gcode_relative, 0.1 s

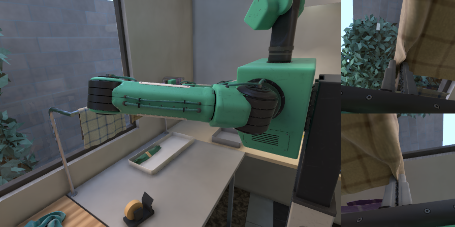R 687 -81 489, 100 1 -1, 1 2 100, 3. L 684 115 492, 100 1 -2, -2 1 -100, 9. Base. Camera -40 773 730, 56 -75 -34, -81 -58 -5

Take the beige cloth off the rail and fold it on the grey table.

T1 G91 G1 X-2.5 Y0.1 Z8.8 A0.0 B1.2 C0.0 S0.0
T2 G91 G1 X-3.4 Y-0.3 Z8.1 A0.0 B1.3 C0.0 S5.8
